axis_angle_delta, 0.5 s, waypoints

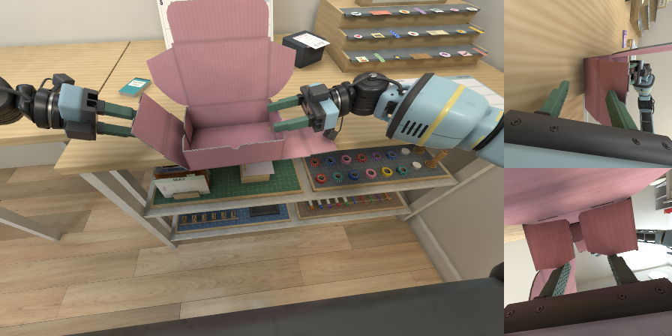R 580 -102 875, -5 98 -17, -100 -5 0, 60. L 586 202 873, 21 -83 -52, -22 -56 80, 60. Base. Camera 227 -8 1162, 59 -7 -80, -11 -99 0

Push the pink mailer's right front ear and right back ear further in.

right position: 0.0 0.0 2.6; rotation: -0.11 0.99 0.01 1.0; gripper: 10.0
left position: 0.0 -0.1 -0.1; rotation: 0.40 0.85 -0.35 0.2
base: 0.0 0.0 0.0
